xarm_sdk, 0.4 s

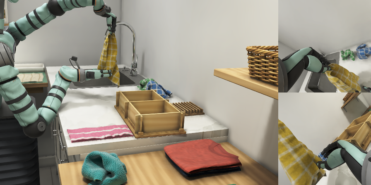R 515 -40 141, 82 57 -3, 57 -82 0, 22, tips 12 22 105, 18 57 105, 3 57 106. L 546 -15 330, 14 12 -98, -76 -63 -18, 0, tips 12 -32 105, 18 -44 106, 4 -43 106. Base. Camera 167 -1450 443, 33 90 -27, 94 -34 3
right.set_servo_cartesian([515.2, -40.3, 140.8, 174.9, -88.4, 39.8])
right.set_gripper_position(235)
right.move_thumb(12.4, 21.8, 104.8)
right.move_index(17.7, 56.6, 105.1)
right.move_middle(3.5, 56.8, 105.6)
left.set_servo_cartesian([545.9, -14.7, 330.0, -169.6, 0.1, -50.5])
left.set_gripper_position(0)
left.move_thumb(12.1, -32.3, 105.3)
left.move_index(17.7, -44.2, 106.1)
left.move_middle(3.7, -43.3, 105.8)
base.move(0.0, 0.0, 0.0)

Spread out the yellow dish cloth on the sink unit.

right.set_servo_cartesian([518.3, -39.2, 138.0, 178.7, -88.0, 36.0])
right.set_gripper_position(238)
right.move_thumb(12.5, 21.8, 104.9)
right.move_index(17.7, 56.8, 105.1)
right.move_middle(3.5, 56.9, 105.6)
left.set_servo_cartesian([550.1, -13.8, 328.0, -169.8, 0.1, -50.5])
left.move_thumb(14.0, -46.1, 100.8)
left.move_index(16.8, -35.8, 103.1)
left.move_middle(3.9, -39.3, 103.8)
base.move(-0.1, 0.0, 0.0)
